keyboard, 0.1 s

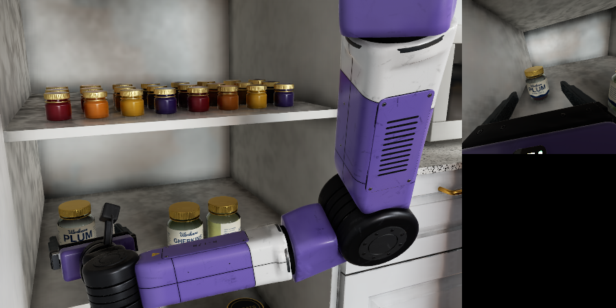R -271 339 711, -45 15 88, 89 -1 46, 104. Camera 412, 0 25 97, 100 1 0

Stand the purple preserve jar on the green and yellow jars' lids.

> a1 f1 w1
